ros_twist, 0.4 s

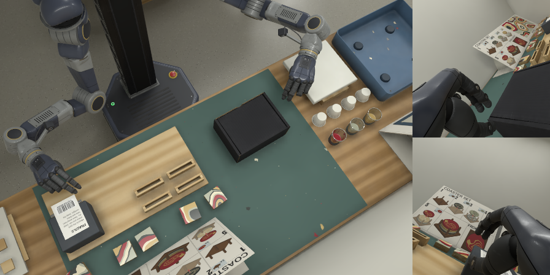R 482 -420 117, 76 35 -55, 55 9 83, 35, tips 15 21 125, 23 72 125, 6 72 126, -10 40 66, -21 39 60. L 562 304 151, 36 -44 -82, -52 64 -57, 20, tips 15 -16 125, 24 -50 125, 6 -50 125, -10 -40 66, -21 -39 59. Base. Camera 888 -237 1211, -29 21 -93, 51 86 3

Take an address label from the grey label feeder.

right_twist: {linear: {x: -0.048, y: -0.126, z: -0.004}, angular: {x: 0.06, y: -0.05, z: -0.08}}
right_gripper: {position: 0.035}
right_thumb: {thumb_x: 0.000, thumb_y: 0.000, thumb_z: 0.000}
right_index: {index_x: 0.000, index_y: 0.000, index_z: 0.000}
right_middle: {middle_x: 0.000, middle_y: 0.000, middle_z: 0.000}
right_ring: {ring_x: 0.000, ring_y: 0.000, ring_z: 0.000}
right_little: {little_x: 0.000, little_y: 0.000, little_z: 0.000}
left_twist: {linear: {x: 0.000, y: -0.001, z: 0.000}, angular: {x: 0.00, y: 0.00, z: 0.00}}
left_gripper: {position: 0.005}
left_thumb: {thumb_x: 0.000, thumb_y: -0.029, thumb_z: 0.000}
left_index: {index_x: 0.000, index_y: 0.000, index_z: 0.000}
left_middle: {middle_x: 0.000, middle_y: 0.000, middle_z: 0.000}
left_ring: {ring_x: 0.000, ring_y: 0.000, ring_z: 0.000}
left_little: {little_x: 0.000, little_y: 0.000, little_z: 0.000}
cmd_vel: {linear: {x: 0.000, y: 0.000}, angular: {z: 0.000}}
